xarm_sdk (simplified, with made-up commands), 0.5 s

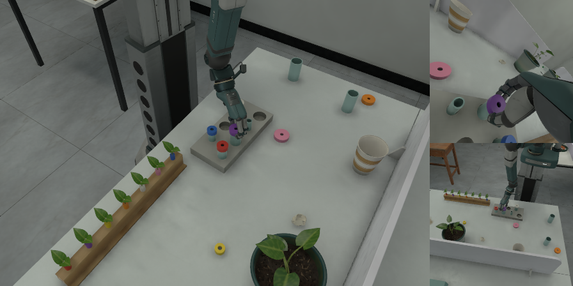R 426 -138 95, 3 -1 -100, 92 -39 3, 39, tips 15 18 125, 24 72 126, 7 72 125. Base. Camera 918 -742 938, -45 46 -76, 72 70 0
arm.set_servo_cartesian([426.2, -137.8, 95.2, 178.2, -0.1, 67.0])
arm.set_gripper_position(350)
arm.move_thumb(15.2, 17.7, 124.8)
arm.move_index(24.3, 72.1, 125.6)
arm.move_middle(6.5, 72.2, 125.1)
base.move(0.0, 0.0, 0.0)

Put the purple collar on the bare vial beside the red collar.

arm.set_servo_cartesian([425.6, -137.5, 91.3, 180.0, 0.1, 66.9])
arm.set_gripper_position(435)
arm.move_thumb(15.0, 11.9, 124.8)
arm.move_index(24.4, 78.1, 126.0)
arm.move_middle(6.6, 77.8, 125.3)
